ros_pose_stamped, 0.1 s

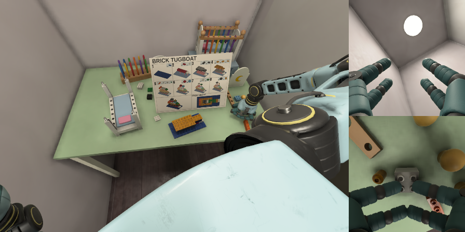R 236 -580 16, 0 0 -100, -89 -45 0, 12, tips 19 -14 108, 19 14 109, -19 7 105, -19 -6 105. L 294 214 490, 14 -27 95, -2 -96 -27, 46, tips 19 31 131, 19 -32 131, -19 -31 131, -19 31 131. Base. Head -34 57. Camera 108 -40 660, 44 -31 -84, -57 -82 0
right_pose: {position: {x: 0.2357, y: -0.5799, z: 0.0156}, orientation: {x: 0.851, y: -0.526, z: 0.000, w: 0.000}}
right_gripper: {position: 0.0120}
right_thumb: {thumb_x: 0.0185, thumb_y: -0.0138, thumb_z: 0.1082}
right_index: {index_x: 0.0186, index_y: 0.0143, index_z: 0.1087}
right_middle: {middle_x: -0.0186, middle_y: 0.0068, middle_z: 0.1046}
right_ring: {ring_x: -0.0186, ring_y: -0.0065, ring_z: 0.1046}
left_pose: {position: {x: 0.2936, y: 0.2138, z: 0.4899}, orientation: {x: 0.070, y: -0.137, z: 0.988, w: 0.003}}
left_gripper: {position: 0.0462}
left_thumb: {thumb_x: 0.0186, thumb_y: 0.0309, thumb_z: 0.1312}
left_index: {index_x: 0.0186, index_y: -0.0315, index_z: 0.1305}
left_middle: {middle_x: -0.0186, middle_y: -0.0315, middle_z: 0.1305}
left_ring: {ring_x: -0.0186, ring_y: 0.0309, ring_z: 0.1315}
base: {forward: 0.0000, left: 0.0000, turn_left: 0.000}
head: {pan: -0.602, tilt: 1.000}

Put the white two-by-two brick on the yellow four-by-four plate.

right_pose: {position: {x: 0.2365, y: -0.5796, z: 0.0312}, orientation: {x: 0.851, y: -0.526, z: 0.001, w: 0.000}}
right_gripper: {position: 0.0000}
right_thumb: {thumb_x: 0.0185, thumb_y: -0.0109, thumb_z: 0.1062}
right_index: {index_x: 0.0186, index_y: 0.0083, index_z: 0.1047}
right_middle: {middle_x: -0.0186, middle_y: 0.0083, middle_z: 0.1058}
right_ring: {ring_x: -0.0186, ring_y: -0.0078, ring_z: 0.1057}
left_pose: {position: {x: 0.2936, y: 0.2141, z: 0.4899}, orientation: {x: 0.070, y: -0.137, z: 0.988, w: 0.003}}
left_gripper: {position: 0.0465}
left_thumb: {thumb_x: 0.0186, thumb_y: 0.0317, thumb_z: 0.1305}
left_index: {index_x: 0.0186, index_y: -0.0318, index_z: 0.1306}
left_middle: {middle_x: -0.0186, middle_y: -0.0318, middle_z: 0.1306}
left_ring: {ring_x: -0.0186, ring_y: 0.0308, ring_z: 0.1315}
base: {forward: 0.0001, left: -0.0001, turn_left: 0.000}
